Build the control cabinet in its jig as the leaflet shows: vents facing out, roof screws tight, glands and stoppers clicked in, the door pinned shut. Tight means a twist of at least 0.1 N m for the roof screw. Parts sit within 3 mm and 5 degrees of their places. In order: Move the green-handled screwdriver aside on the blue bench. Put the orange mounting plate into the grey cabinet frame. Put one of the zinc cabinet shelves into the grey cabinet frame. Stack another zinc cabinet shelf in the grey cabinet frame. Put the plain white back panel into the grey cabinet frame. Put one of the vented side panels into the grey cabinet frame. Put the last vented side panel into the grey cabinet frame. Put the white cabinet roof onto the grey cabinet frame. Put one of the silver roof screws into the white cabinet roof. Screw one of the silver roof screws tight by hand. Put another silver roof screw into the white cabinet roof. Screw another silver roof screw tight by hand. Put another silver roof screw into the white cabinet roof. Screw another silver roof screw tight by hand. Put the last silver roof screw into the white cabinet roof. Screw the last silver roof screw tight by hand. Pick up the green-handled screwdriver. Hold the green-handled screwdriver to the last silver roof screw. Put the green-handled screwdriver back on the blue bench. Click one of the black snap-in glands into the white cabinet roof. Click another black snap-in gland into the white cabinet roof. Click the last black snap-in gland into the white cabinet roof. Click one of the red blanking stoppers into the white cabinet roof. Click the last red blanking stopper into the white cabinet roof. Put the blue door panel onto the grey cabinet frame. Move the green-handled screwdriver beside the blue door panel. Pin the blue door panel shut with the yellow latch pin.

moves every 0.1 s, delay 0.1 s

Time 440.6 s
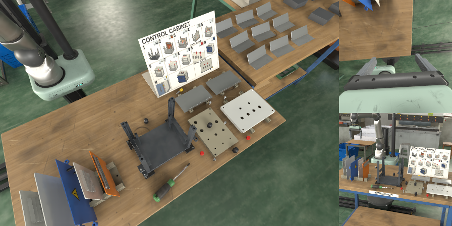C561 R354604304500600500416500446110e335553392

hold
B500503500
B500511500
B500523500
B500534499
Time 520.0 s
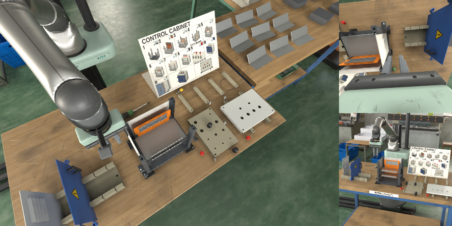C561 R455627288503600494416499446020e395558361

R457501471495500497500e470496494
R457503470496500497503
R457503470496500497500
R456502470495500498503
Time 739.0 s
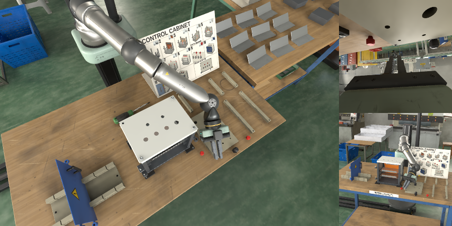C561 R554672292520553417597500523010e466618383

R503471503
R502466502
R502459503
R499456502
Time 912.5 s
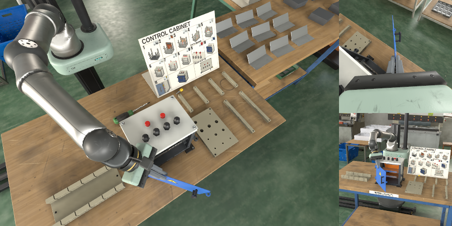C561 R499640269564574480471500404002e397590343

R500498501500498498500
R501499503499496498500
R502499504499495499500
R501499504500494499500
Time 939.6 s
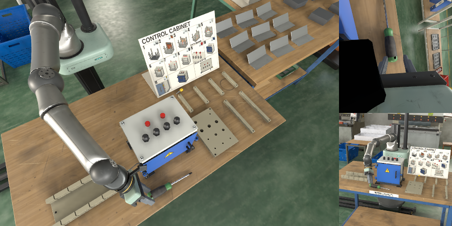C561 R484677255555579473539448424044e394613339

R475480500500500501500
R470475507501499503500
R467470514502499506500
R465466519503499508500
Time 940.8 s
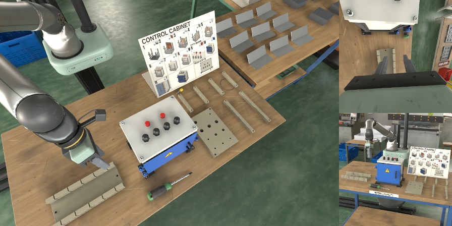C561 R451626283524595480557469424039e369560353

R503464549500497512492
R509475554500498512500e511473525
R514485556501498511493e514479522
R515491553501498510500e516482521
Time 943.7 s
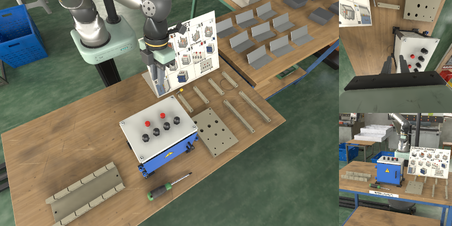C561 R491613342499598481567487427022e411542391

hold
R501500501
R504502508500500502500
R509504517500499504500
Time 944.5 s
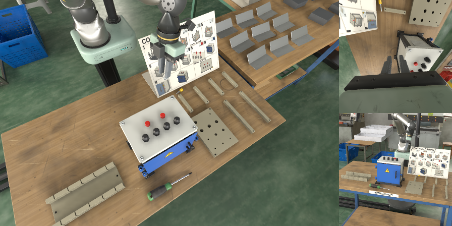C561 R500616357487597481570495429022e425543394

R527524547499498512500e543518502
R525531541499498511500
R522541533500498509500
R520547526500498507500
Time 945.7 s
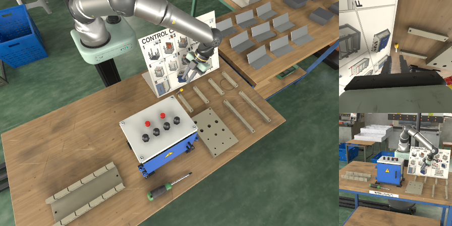C561 R522668388460589477572516433022e465576395

R500511500
hold
hold
hold
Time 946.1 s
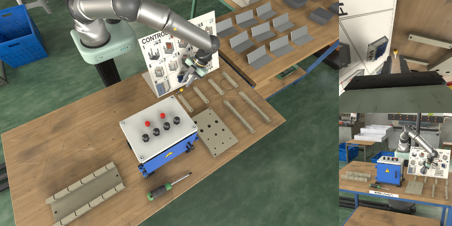C561 R522674388460589477572516433022e467579395

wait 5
R499500499
hold
hold
hold
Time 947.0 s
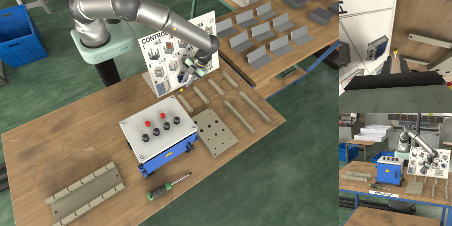C561 R522674388460589477573516433022e466579394

R498505499499502500500e498504496
R495510497499504499500
R493514496499504499500
R493515496498504499500
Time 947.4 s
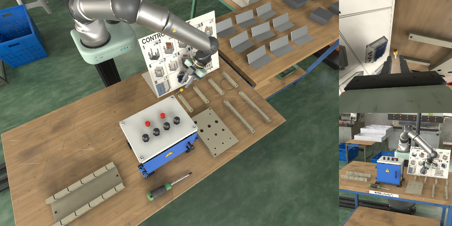C561 R521677387460589478570514430022e466580393

R494514496499503499500
R495512497500502499500
R495509498
R497507499
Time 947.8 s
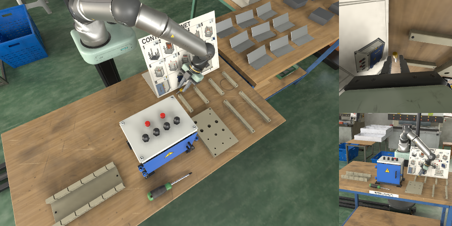C561 R518682386460589478567512427022e465582391

hold
R500501499
R500500500500500500479
hold
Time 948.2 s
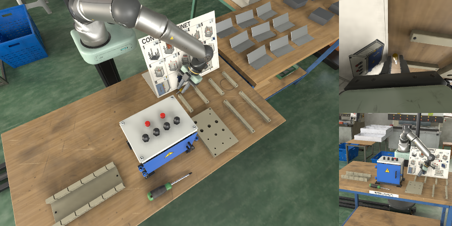C561 R517684385460589478567512427022e465582391

hold
hold
hold
hold
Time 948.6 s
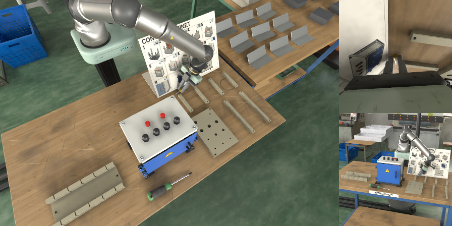C561 R517684386460589478567512427013e465582391

R501494499
R501488498
R502481495
R504478493
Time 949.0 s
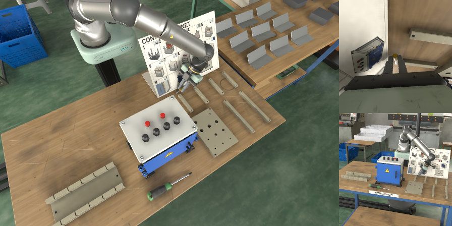C561 R518682385460589478567512427013e465581391

R504481494
R503486496
R502493498
hold
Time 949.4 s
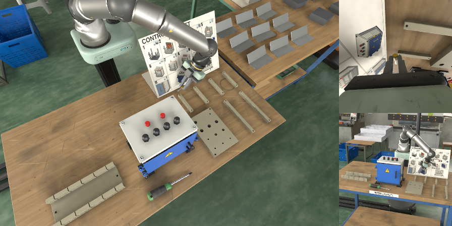C561 R519674383460589478567512427013e463577392

hold
R499500500
hold
hold
hold
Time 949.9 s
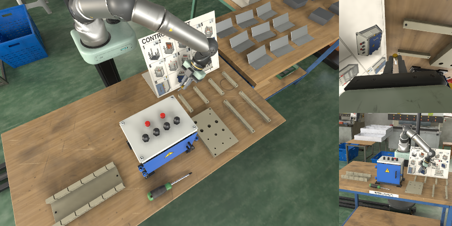C561 R519673382460589478567512427013e463577392

R504493496497504497500
R509486492495508494500e495493500
R513477487492512490500
R516472482489516487500
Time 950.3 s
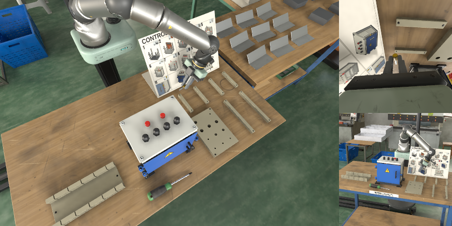C561 R522669380464590477562504421013e463575392

R517470481488518486500
R516471481488519485500
R514475480488518485500
R513478480488518485500
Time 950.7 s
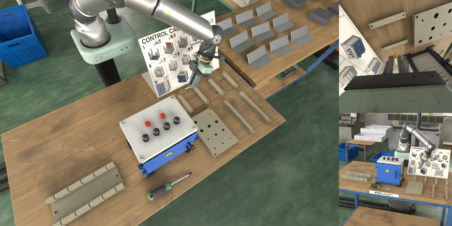C561 R529656371476592468535477409013e460568395

R511482479488518486500
R510484479488519486500e498493504
R508486479488519485500
R507488479488518485500
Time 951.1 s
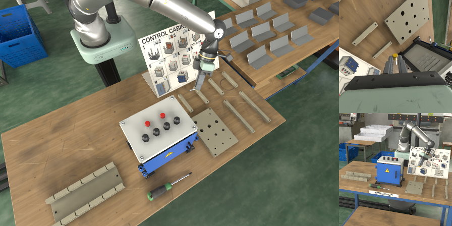C561 R533648362485589457501456410013e459563398

R506489479488518486500
R506489478488518486500
R507488478488518485500
R506487479488518485500
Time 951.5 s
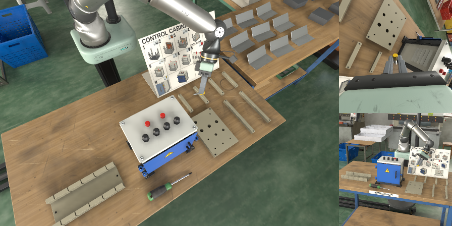C561 R536643352490582444467444424013e459561401

R506488479488519486500
R505488479488519486500
R505489479487518485500
R504489479487518485500
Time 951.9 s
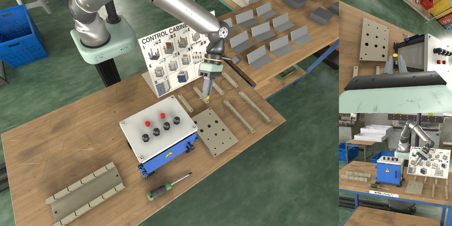C561 R538637342489571431432444453013e463563405

R503492479488518486500e511514501
R502496478488519486500e511517499
R500499477488519485500
R499502478488518485500
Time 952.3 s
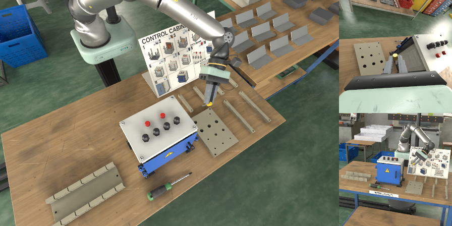C561 R539635333483562423413454482013e467568405

R498506478488518486500
R497508477488518486500
R496510477488518486500
R494511477488518486500
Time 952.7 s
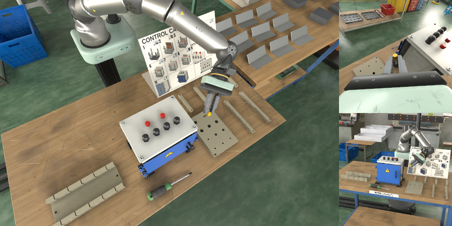C561 R538638322471551419405476519013e475582404

R495512478488518486500
R494511479489516488500
R492510482492511492500
R490508485496506495500
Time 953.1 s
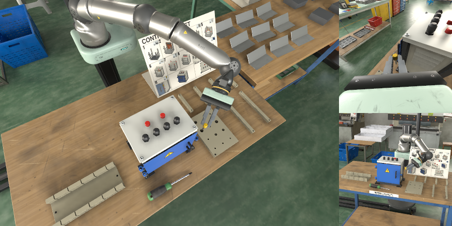C561 R535642314461545419409496542013e479596402

R490506487
R491505490
R495503495
hold
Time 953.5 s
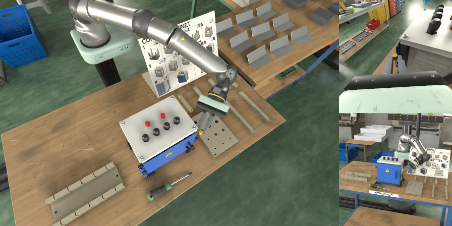C561 R531645309460544420410500544013e478599400

hold
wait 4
R497501498499500501500
R496503497498500501500
R497504498
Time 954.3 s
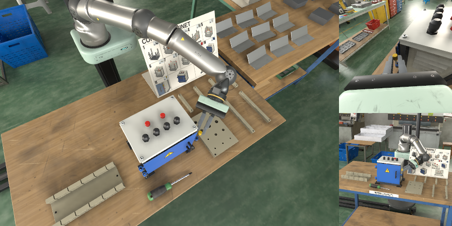C561 R530645308460544419410500544013e477599399

R498505499
R499505500
R500506500
R500506500
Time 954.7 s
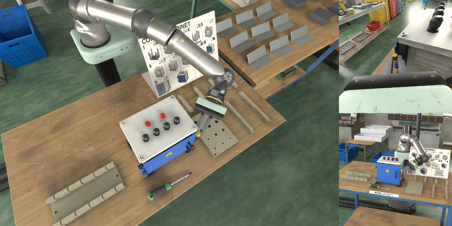C561 R529648308460542419410500544013e477600399

R500504500
R500502500
hold
hold
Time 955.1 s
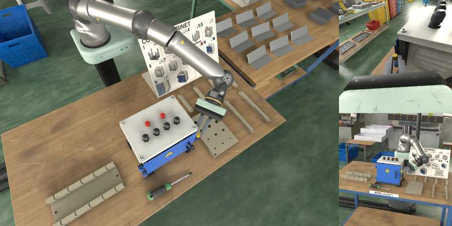C561 R530649308460542419410500544013e478600399

R500503500
R500507500
R500508500
R500507500
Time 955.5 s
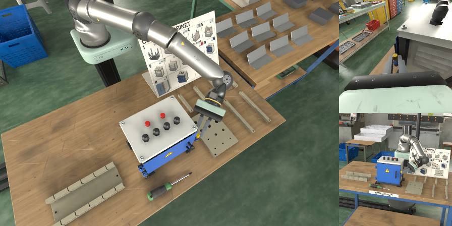C561 R529651308460542419410500544013e478602399

R500507500
R500506500
R500505500
R500503500
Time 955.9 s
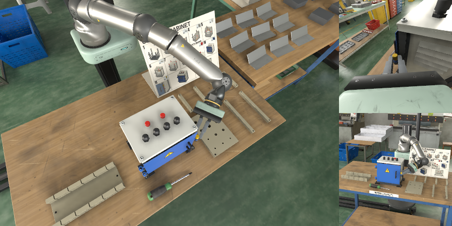C561 R529654308460542419410500544013e478603399

R500502500
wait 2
R500500500
R500499500500500500514
R500499500500500500505
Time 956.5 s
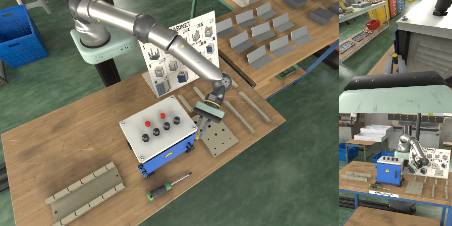C561 R530654308460542419410500544018e478603399

hold
hold
hold
R502498503
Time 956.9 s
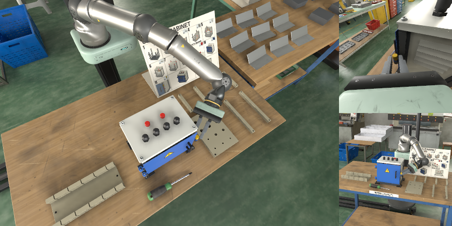C561 R530654308460542419410500544018e478603399

R504495507500500500503
R506491512
R505487515500500500507
R505480519
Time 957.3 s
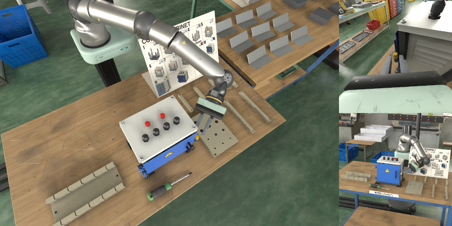C561 R531651311460542419410500544028e479601400

R505474522500500500508e499475508
R503471523e497472508
R500470523500501500506e495470509
R498470522
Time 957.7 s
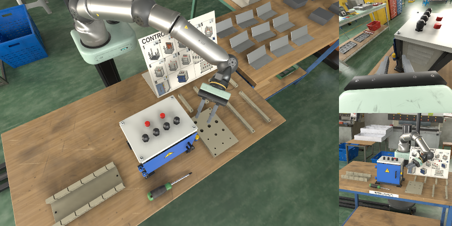C561 R533638322460542419410500544042e478587405

R497472519500500500503
R497479514
R498486509
R499494504
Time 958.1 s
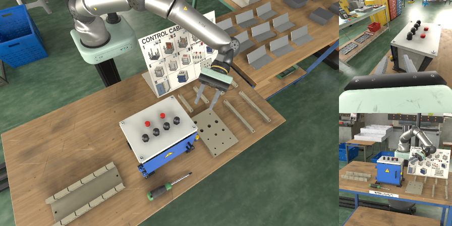C561 R532629329460542419410500544045e476578408

R500498501
hold
hold
hold
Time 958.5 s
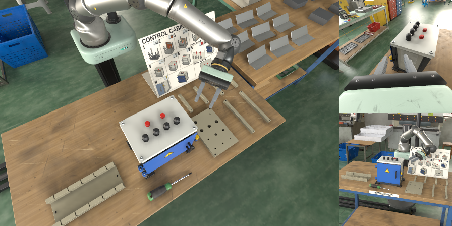C561 R532628329460542419410500544045e475577409

hold
hold
hold
hold
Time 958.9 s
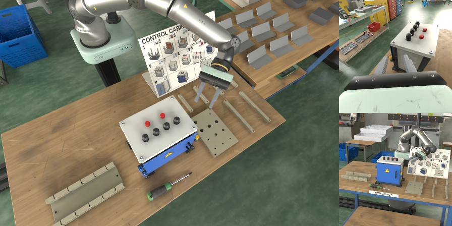C561 R532628329460542419410500544045e475577409

hold
hold
hold
hold
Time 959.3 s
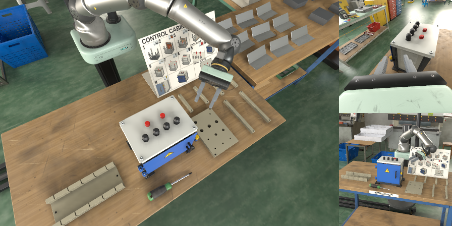C561 R532628329460542419410500544045e475577409

done
